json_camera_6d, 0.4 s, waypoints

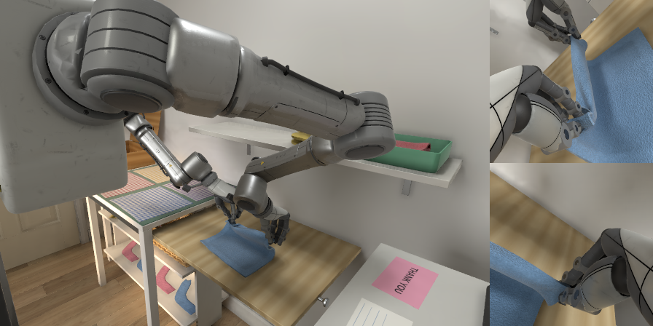R 89 240 889, 4 94 35, 73 -26 64, 0, tips 17 42 135, 26 55 136, 9 55 137, -11 51 132. L -51 199 1035, 17 87 46, -89 -7 45, 0, tips 19 -50 131, 29 -62 136, 6 -61 136, -11 -54 131. Base. Camera 1299, 2 -96 -29
{"right": {"position": [0.089, 0.240, 0.889], "rotation": [-0.686, -0.227, 0.691, 0.726, -0.263, 0.635], "gripper": 0.000, "thumb": [0.017, 0.042, 0.135], "index": [0.026, 0.055, 0.136], "middle": [0.009, 0.055, 0.137], "ring": [-0.011, 0.051, 0.132]}, "left": {"position": [-0.051, 0.199, 1.035], "rotation": [-0.420, 0.490, -0.764, -0.892, -0.065, 0.448], "gripper": 0.000, "thumb": [0.019, -0.050, 0.131], "index": [0.029, -0.062, 0.136], "middle": [0.006, -0.061, 0.136], "ring": [-0.011, -0.054, 0.131]}, "base": [0.000, 0.000, 0.000]}

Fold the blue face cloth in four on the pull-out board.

{"right": {"position": [0.067, 0.261, 0.878], "rotation": [-0.673, -0.228, 0.704, 0.740, -0.218, 0.637], "gripper": 0.000, "thumb": [0.023, 0.085, 0.112], "index": [0.018, 0.029, 0.123], "middle": [0.005, 0.041, 0.128], "ring": [-0.011, 0.051, 0.132]}, "left": {"position": [-0.069, 0.217, 1.027], "rotation": [-0.566, 0.386, -0.728, -0.819, -0.160, 0.552], "gripper": 0.000, "thumb": [0.022, -0.077, 0.115], "index": [0.021, -0.038, 0.125], "middle": [0.006, -0.048, 0.129], "ring": [-0.011, -0.054, 0.131]}, "base": [0.000, 0.000, 0.000]}
